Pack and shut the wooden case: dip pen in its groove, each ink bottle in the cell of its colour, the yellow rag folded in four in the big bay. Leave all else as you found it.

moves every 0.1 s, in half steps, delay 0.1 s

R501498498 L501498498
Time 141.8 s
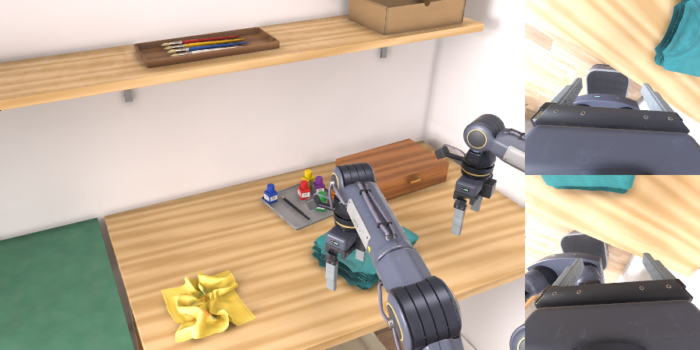C531 R619691514500600500563500578110e676649462 L544697477500600500563500578110e560651401

R501496498 L501496498
R501490498e500492500 L501492498e500492500
R501482496e500482500 L501482498e500482500
R501472496e500472500 L501472498e500472500
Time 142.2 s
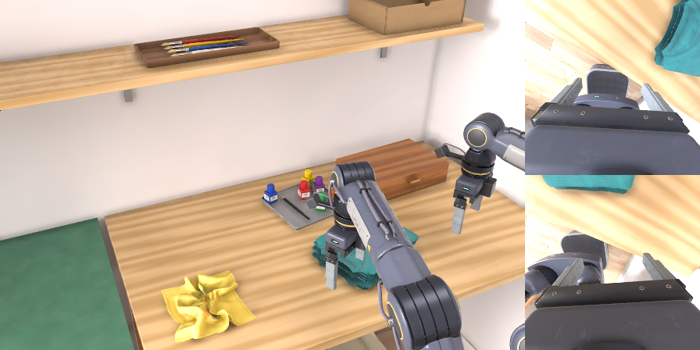C531 R619690514500600500563500578110e676647462 L544695477500600500563500578110e560650402

R501464498e500464500 L501464496e500464500
R501456498e500458500 L501456498e500458500
R501448498e499454502 L501448498e500456500
R501442498e499456502 L501444498e499456502
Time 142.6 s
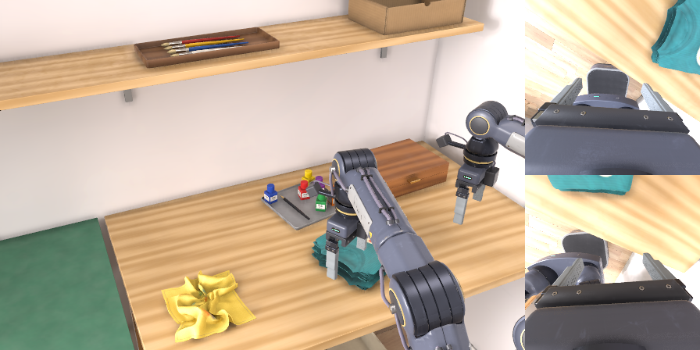C531 R619681514500600500563500578110e676639462 L544687477500600500563500578110e560642402

R501446498e499456502 L501448496e500456500
R499456496e500456500 L501456496e500456500
R501456496e500456500 L501454498e500456500
R501452498e500456500 L501452498e499456502
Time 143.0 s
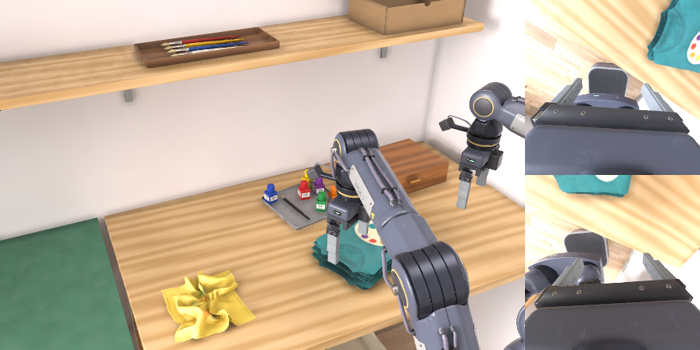C531 R619671514500600500563500578110e676630463 L544677477500600500563500578110e560633402

R501454498e500456500 L501456498e500456500
R501456498e500456500 L501456498e500456500
R501456498e500456500 L501454496e500456500
R501454498e500456500 L501454496e500456500
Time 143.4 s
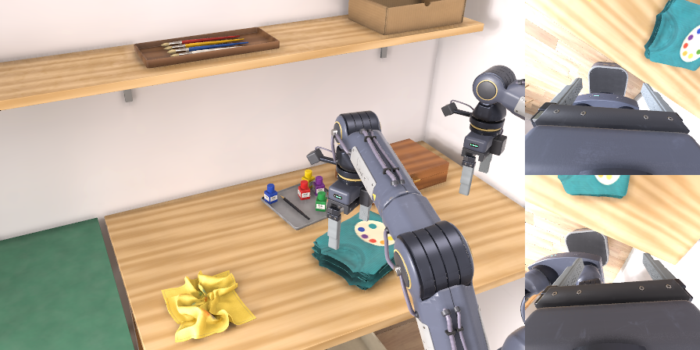C531 R620661514500600500563500578110e675621463 L544667477500600500563500578110e560623402

R499458496e500458500 L501458496e500458500
R499454496e500456500 L499454497e500458500
R501456498e500456500 L499456497e500456500
R501454498e500454500 L501454498e500456500
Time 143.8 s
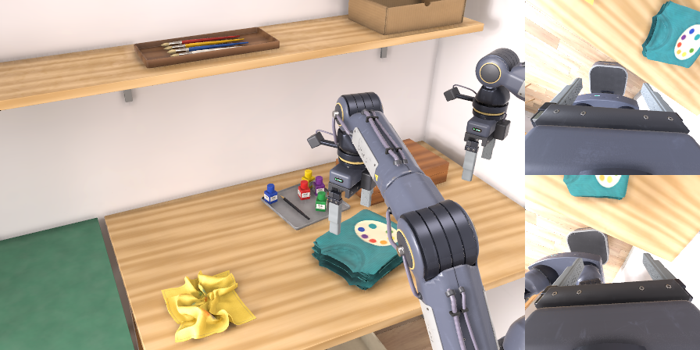C531 R619652514500600500563500578110e675612463 L544658477500600500563500578110e560614402

R501456498e500456500 L501456498e500456500
R501454496e500456500 L501456498e500456500
R501454496e500456500 L501454496e500456500
R501456496e500456500 L501456496e500456500
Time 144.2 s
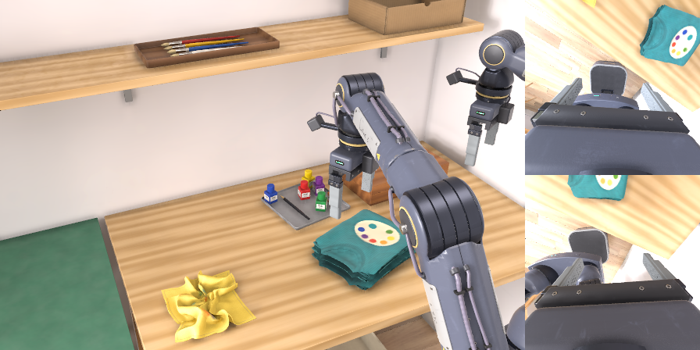C531 R619643514500600500563500578110e675602463 L544649477500600500563500578110e560605402

R501454498e500456500 L501454496e500456500
R501454498e500456500 L501454498e500456500
R501456498e500456500 L501456498e500456500
R501456496e500456500 L501456498e500456500
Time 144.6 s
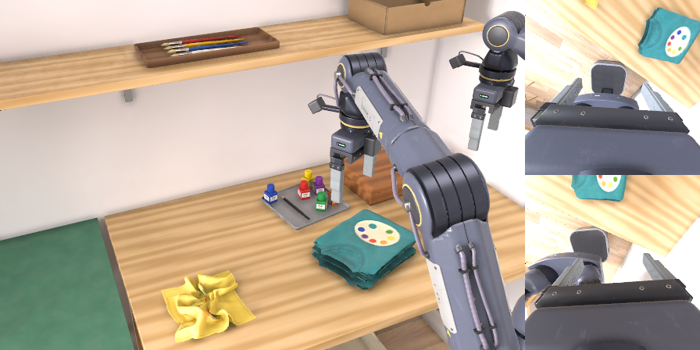C531 R619634514500600500563500578110e675593463 L544640477500600500563500578110e560596402

R501454496e500456500 L501454496e500456500
R501454496e500456500 L501454496e500458500
R499454497e500456500 L499454496e500456500
R499456497e500456500 L499458497e500456500
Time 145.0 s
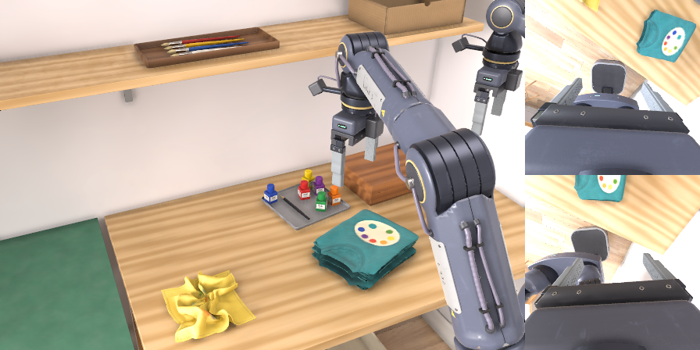C531 R619625514500600500563500578110e675584462 L544631477500600500563500578110e560587402

R501464498e501458498 L501464498e499456497
R501470496e501458498 L501470498e499458497
R501478496e501470498 L501478496e499470497
R501486496e500486500 L501486496e500486500
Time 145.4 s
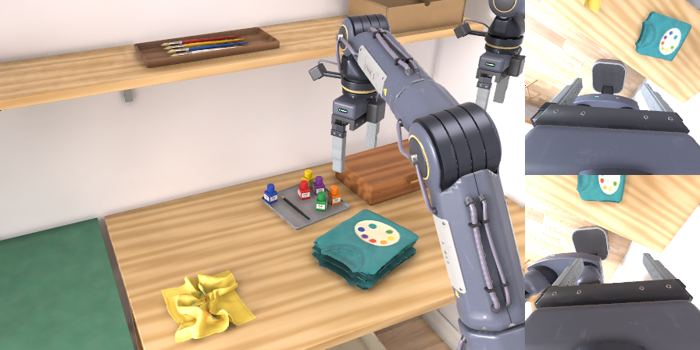C531 R619619514500600500563500578110e676576462 L544625477500600500563500578110e560579401

hold
hold
hold
hold
R505524510505502504460 L497512491502504501500
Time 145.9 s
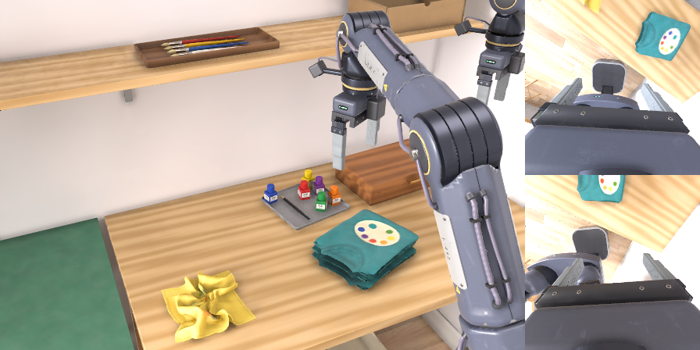C531 R619619514500600500563500578110e676576462 L544624477500600500563500578110e560578401

R511554526508504507460 L490530484502508501500
R518578537512504510460 L484546478502512501500
R518590543513506512500 L481556475502516501500
R519594546512506514460 L479562473502518501500
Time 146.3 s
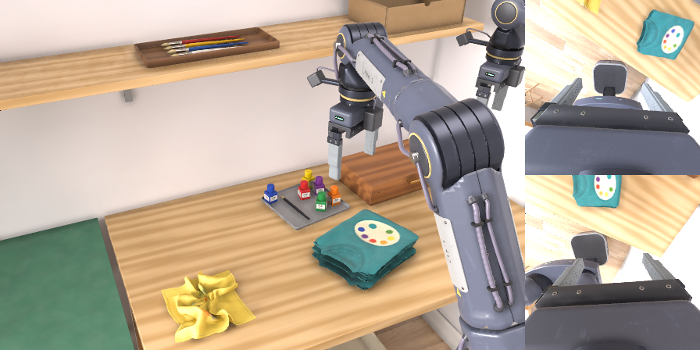C531 R622631520495600506565499576095e677576459 L541632474500600501568500573110e558577397

R519594546514506515500 L480562471501516503500
R519596548515506513500 L480564471501516503500
R519594546515506513500 L479562473502518501500
R520598548515506513500 L477564472504518501500
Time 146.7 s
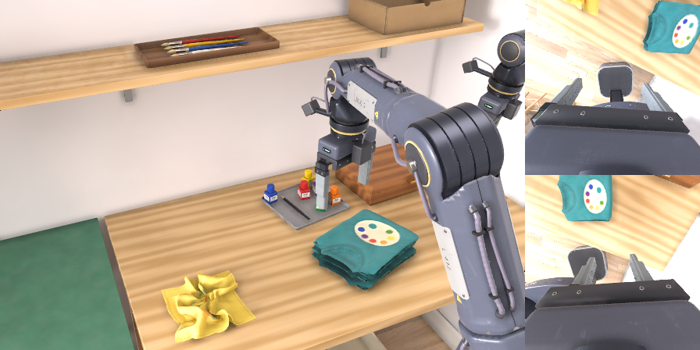C531 R625651530486598515568499573062e676575459 L537645469499600502576500564110e556577392

R520596548515506513500 L478564470503518503500
R519594548514506515500 L480562471501516503500
R519594548514506515500 L479564473502516501500
R519596548514506515500 L479564473502518501500
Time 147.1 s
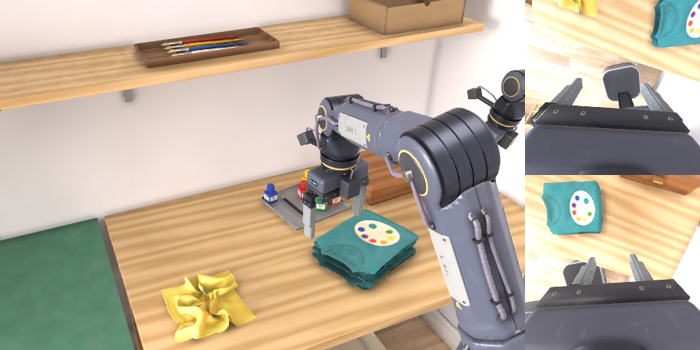C531 R629671541477594524571499570062e669575467 L532659464498600503584500554110e553577389

R519594548515508513500 L480562471502518501500
R520586544513508511500 L483556474501516503500
R519576540513506511500 L484552476501514503500
R518572537512504510500 L486548479502512501500
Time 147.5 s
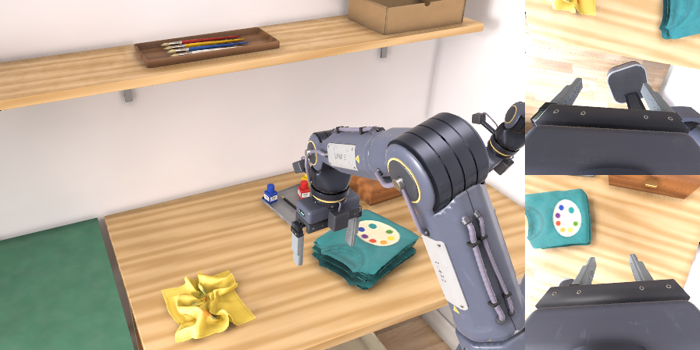C531 R633690550471590534575499567062e660578484 L528672459498600505590500544110e550579389

R518572537512504510500e523544581 L485546481502512501500
R514570536512506510500e547554576 L485544481502512501500
R516564535510506509500e557558566 L487538481501510503500
R513556531510504509500e547556557 L490532484501508503500
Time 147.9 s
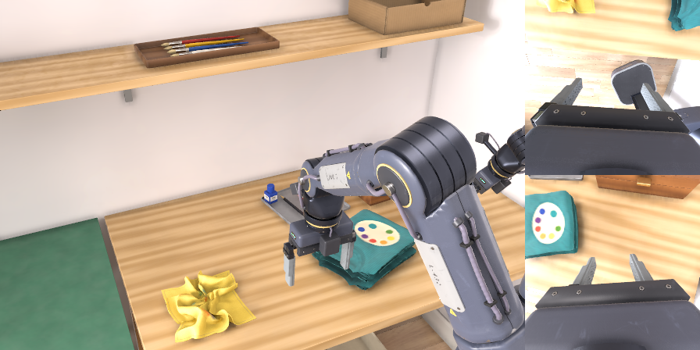C531 R636705558466585541577500564062e667588499 L525681455498600506593500536110e547580389

R508540521e529542541 L493522487502506501500
R503518509e513520519
R500500500502500501500
hold
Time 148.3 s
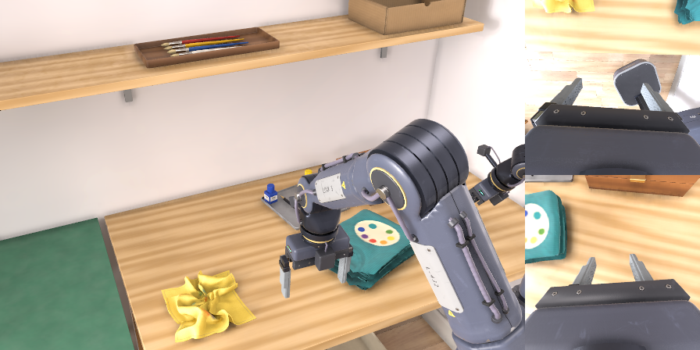C531 R638712562464582544578500563062e671593504 L524685454498600507595500532110e545581389

hold
hold
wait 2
R499496496 L499498496
hold
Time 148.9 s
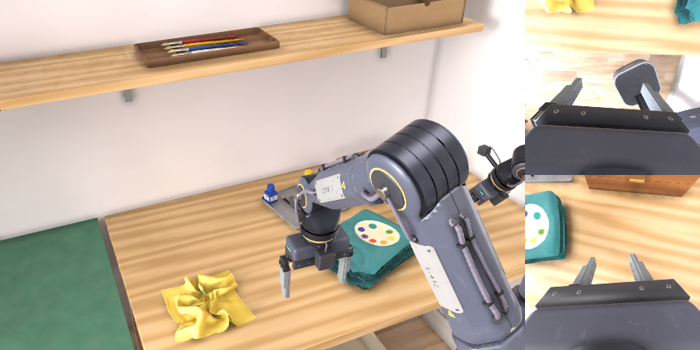C531 R638712562464582545578500563062e671593504 L524685454498600507595500533110e546581389

hold
L501498496
hold
B501500500
B507500497
B518499492
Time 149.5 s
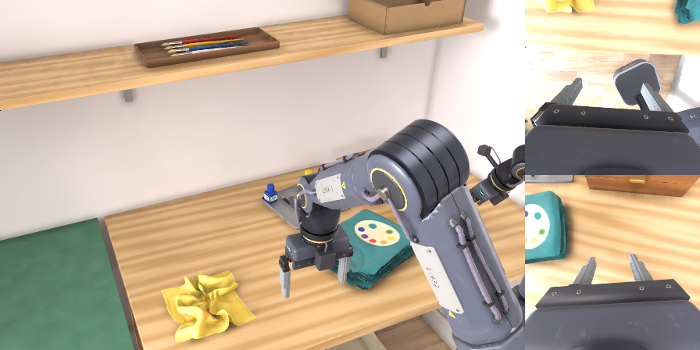C531 R637712562464582545578500563062e671593505 L524685453498600507595500533110e545581390

R498498499 B532498486
B543498481
B553497477
B560497474
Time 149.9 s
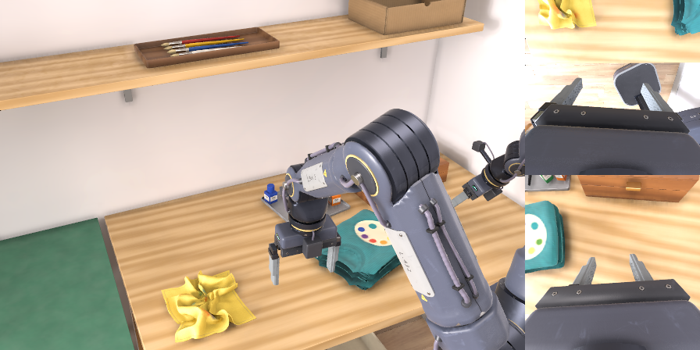C531 R634712570466582546580500559062e664593513 L516685467498600507596500528110e532581405

B566496471
B567496470
B567496470
B565496472
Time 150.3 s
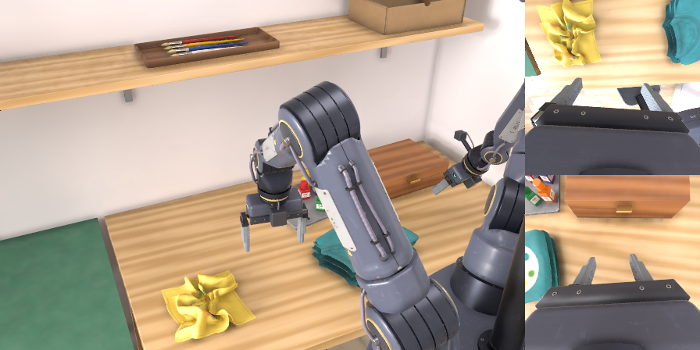C531 R628712588470582549585500553062e653593529 L501685495499600507598500520110e513581432

B559496474
B552497477
B543498481
B532499486
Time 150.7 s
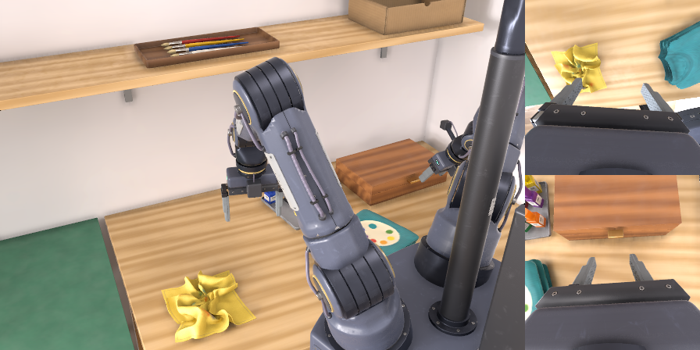C531 R624712603473582551589500546062e645593541 L491685520499600507599500513110e499580454

B519499492
hold
hold
hold
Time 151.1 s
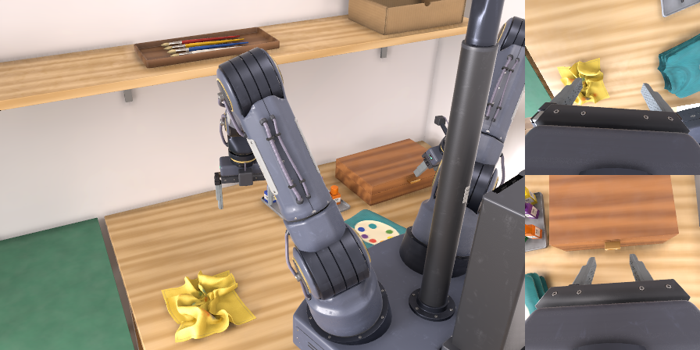C531 R623712608474582551590500545062e644593544 L489685527499600507599500511110e496580459

hold
hold
hold
hold
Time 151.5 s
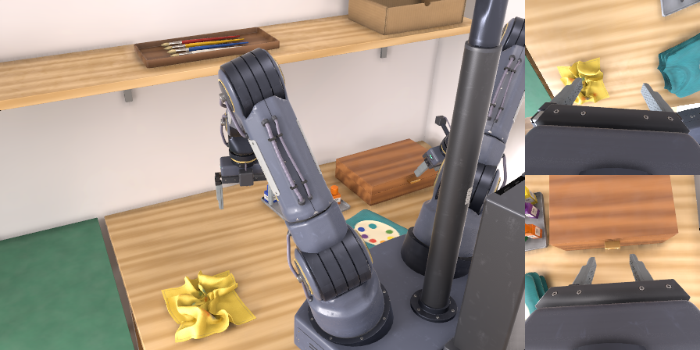C531 R623712608474582551590500545062e644593544 L489685527499600507599500511110e496581459

R491520514
R484544531
R479558540e477548566
R479556540e459546569
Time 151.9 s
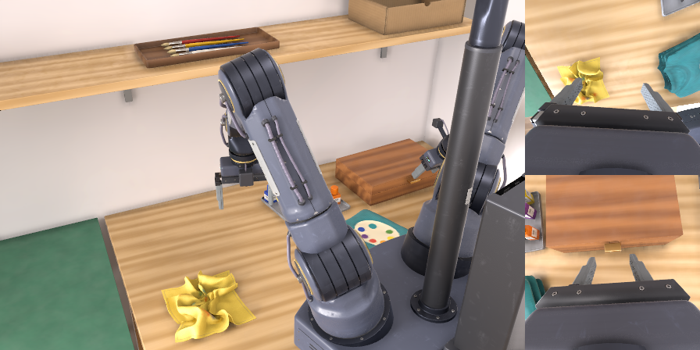C531 R621718612474582551590500545062e642600553 L489685527499600507599500511110e496581459

R482548532e456540560
R486536523e463532545
R494518513
R497504503
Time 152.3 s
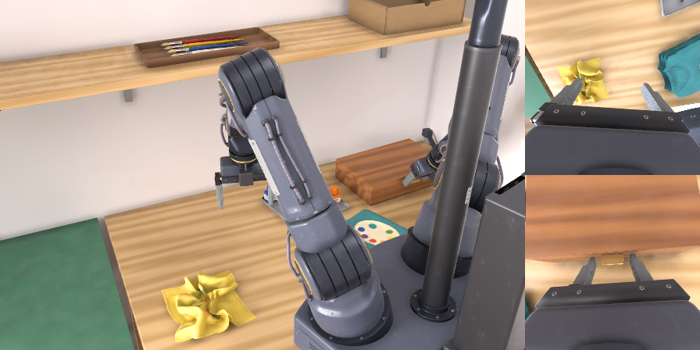C531 R618728618474582551590500545062e636606562 L489685527499600507599500511110e496580459

hold
hold
R498498499502500501475
hold
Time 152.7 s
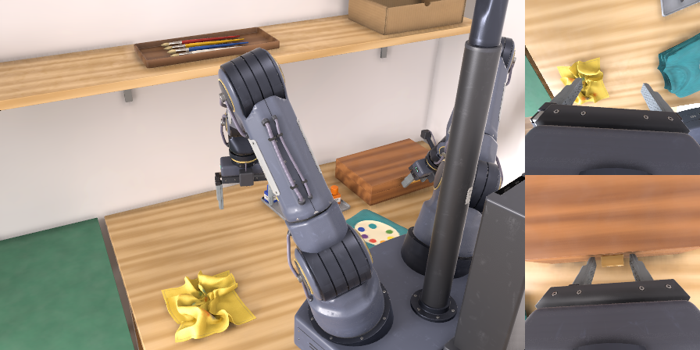C531 R618728618474582551590500544062e635606562 L489685527499600507599500511110e496580459

hold
hold
R498496499500500500500
R498496499
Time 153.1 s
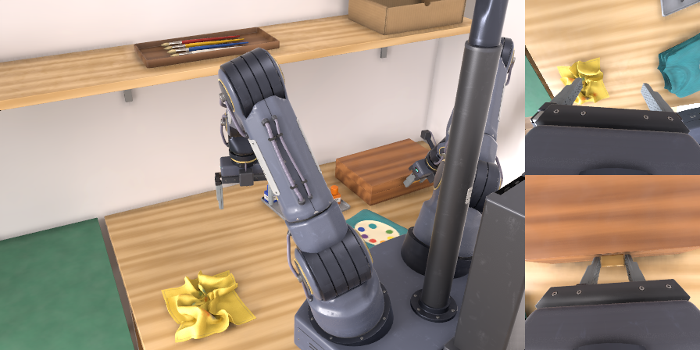C531 R618728619474582552590500544040e635606563 L489685527499600507599500511110e496580459

hold
hold
R496468505506500502500
R493436510510500503500
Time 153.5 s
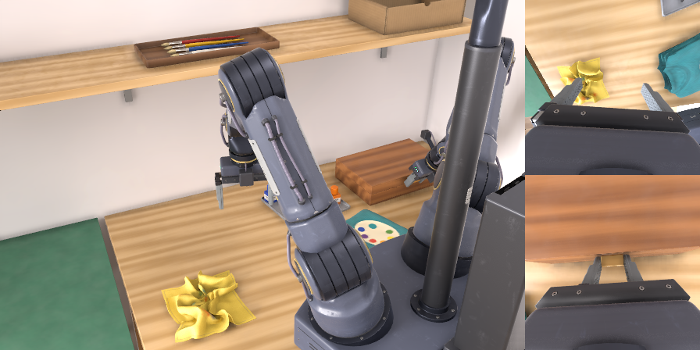C531 R618727619474582552590500544040e635605562 L489685527499600507599500511110e496580459

R488410519513500506500
R486402525515500507500
R481400534517500507507e507458452
R479404541517500507500
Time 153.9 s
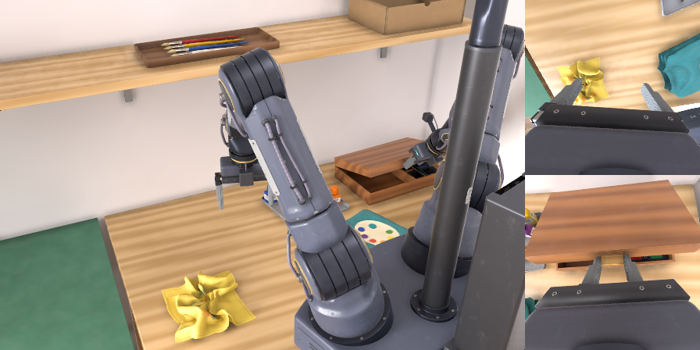C531 R615709624471576559590500544040e636595552 L489685527499600507599500511110e496580459

R475412547516500509500
R472414554516500509500
R468420561517500507500
R467428565515498507500
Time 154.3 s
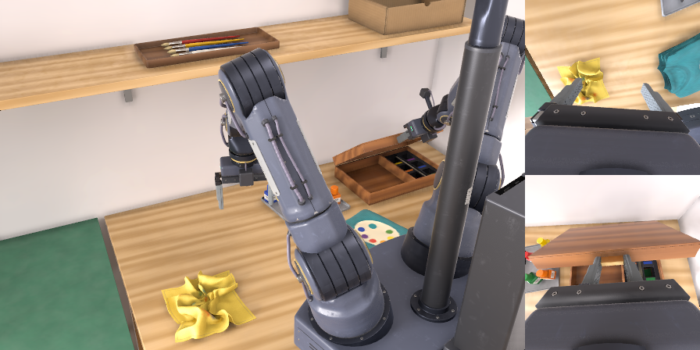C531 R610692635468568566590500544040e635591548 L489685527499600507599500511110e496581459

R463434570515498507500
R462442574517500507500
R458450579517500507500
R457458583516500509500
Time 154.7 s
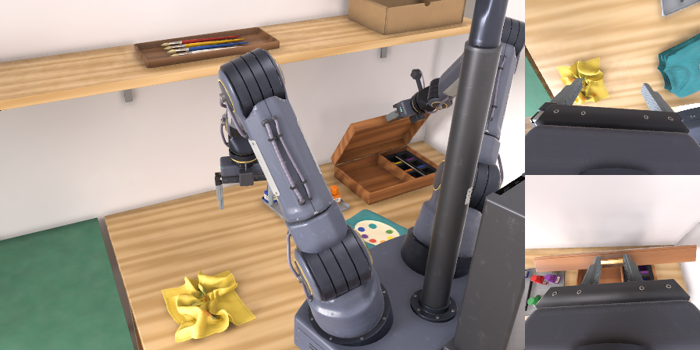C531 R602681650465560572590500544040e633593551 L489685527499600507599500511110e496581459

R456468587517500507500
R457478585517500507500
R456490587517498507500
R457498583515500507500
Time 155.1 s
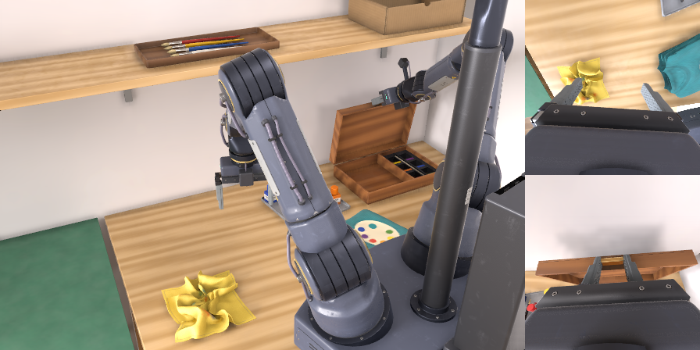C531 R593677668462550578590500544040e629601561 L489685527499600507599500511110e496581459

R463506572513500506500
R470508556511500506500
R484504531
hold
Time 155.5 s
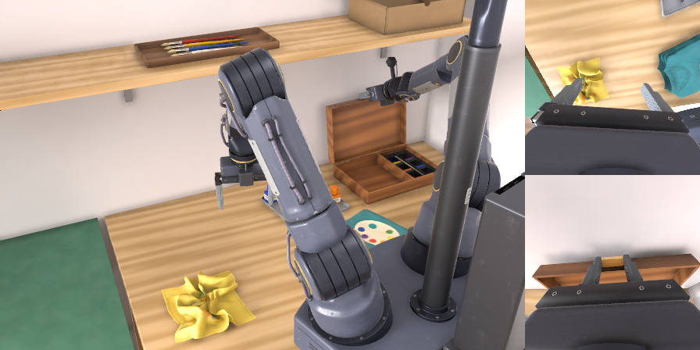C531 R587679681460544581590500544040e626611569 L489685527499600507599500511110e496580459

hold
hold
R499496496500500500514
hold
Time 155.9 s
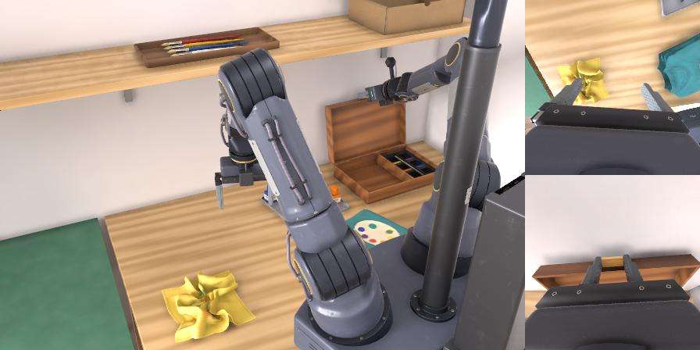C531 R587679681460544581590500544040e626611569 L489685527499600507599500511110e496580459

hold
hold
hold
hold
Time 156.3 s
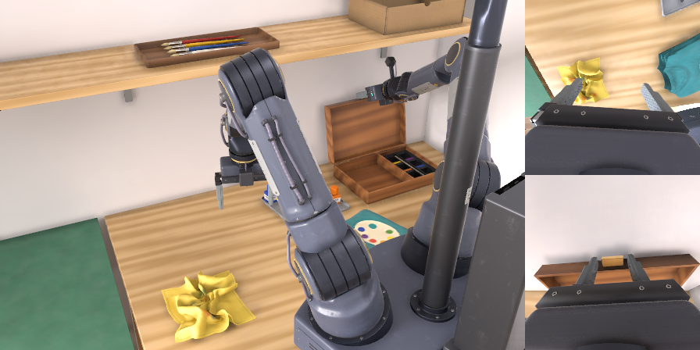C531 R587678681460543581590500544054e626611569 L489685527499600507599500511110e496580459

hold
hold
hold
hold
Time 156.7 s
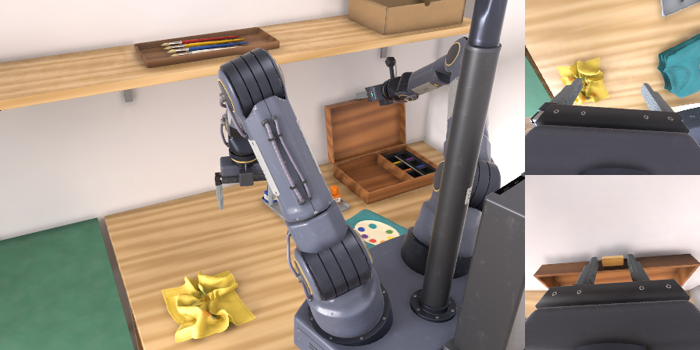C531 R587679681460544581590500544054e626611569 L489685527499600507599500511110e496580459

hold
hold
hold
R514488469
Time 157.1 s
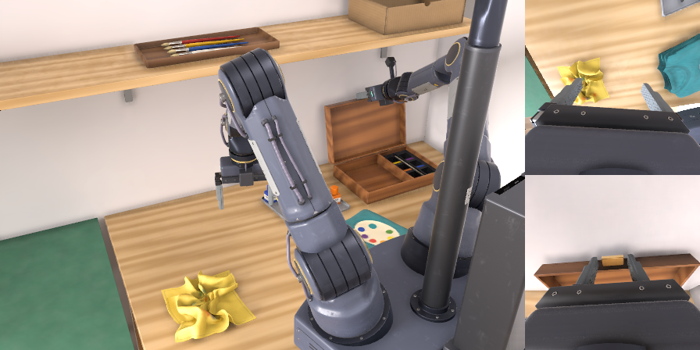C531 R587679681460544581590500544054e626611569 L489685527499600507599500511110e496580459

R524482438501500498480
R507490410493498496500
R474512395482498490500
R439532395473498485500
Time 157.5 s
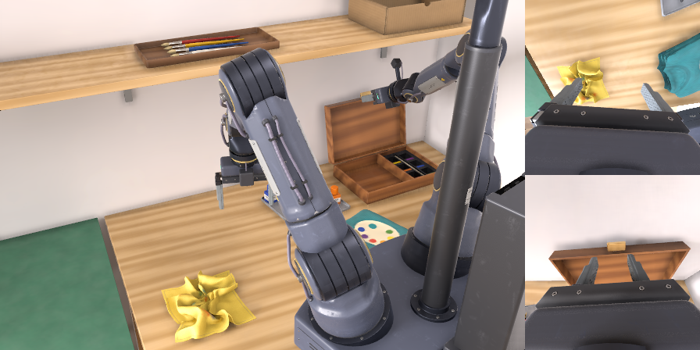C531 R587678665461549578589500545046e628600560 L489685527499600507599500511110e496580459

R417546398468496482500
R408554400466496481500
R410554400466496481500e449486495
R410552400466496481500e451494501
